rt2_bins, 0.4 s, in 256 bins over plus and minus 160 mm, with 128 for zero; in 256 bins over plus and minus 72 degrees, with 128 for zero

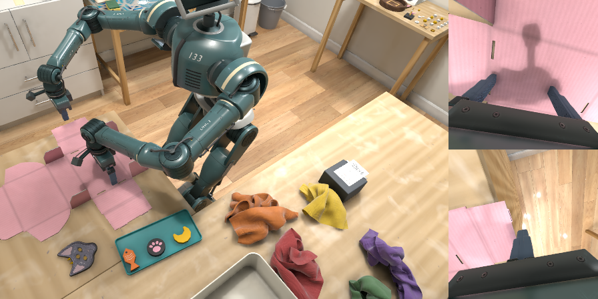R 488 -298 23, 1 -1 -100, 1 -100 1, 0. L 473 26 15, 0 1 -100, 2 -100 -1, 107. Base. Camera 639 759 985, -46 -45 -76, -78 62 10

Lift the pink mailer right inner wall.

0 128 139 124 131 128 128 255 128 128 127 128 128 128 5 128 128 128
